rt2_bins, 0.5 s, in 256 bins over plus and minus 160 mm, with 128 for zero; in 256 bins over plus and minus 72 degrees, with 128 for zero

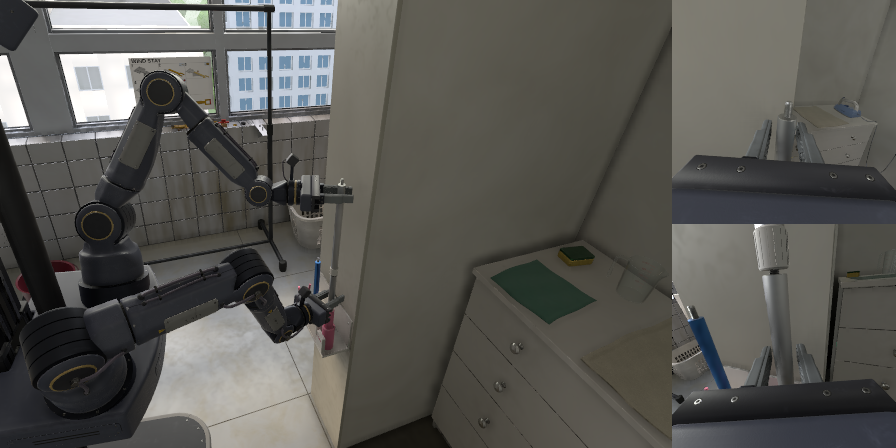R 646 153 809, 85 51 -9, 51 -86 0, 32. L 649 141 1165, 98 -19 0, -19 -98 0, 32. Base. Camera 344 -795 1715, 24 80 -55, 97 -24 7

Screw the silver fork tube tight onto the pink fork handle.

0 130 121 128 128 128 73 181 127 137 128 128 128 192 181 128 128 128
